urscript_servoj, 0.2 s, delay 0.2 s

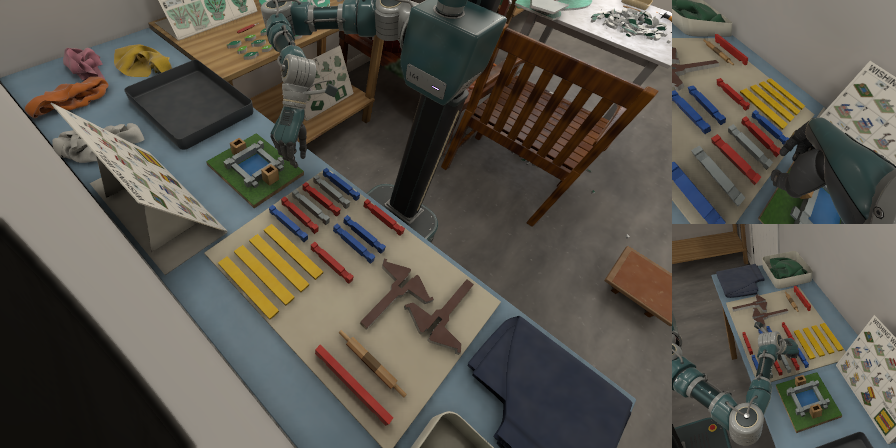R joints 72 58 -74 122 62 -62 54, 500 -91 138, -7 21 -98, 96 29 0, 13, tips 15 27 124, 15 66 126, 7 44 74, -9 41 66, -21 39 59. Torso joints 638. Base. Camera 958 439 835, -44 -36 -82, -70 72 6
servoj([1.2551, 1.0177, -1.3000, 2.1258, 1.0770, -1.0769, 0.9356])
rq_move(220)
set_thumb([0.015, 0.027, 0.124])
set_index([0.015, 0.066, 0.126])
set_middle([0.007, 0.044, 0.074])
set_ring([-0.009, 0.041, 0.066])
set_little([-0.021, 0.039, 0.059])
set_torso([0.638])
set_base([0.000, 0.000, 0.0000])

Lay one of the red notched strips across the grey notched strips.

servoj([1.0876, 0.8515, -1.3906, 2.1654, 0.6230, -1.2244, 1.4171])
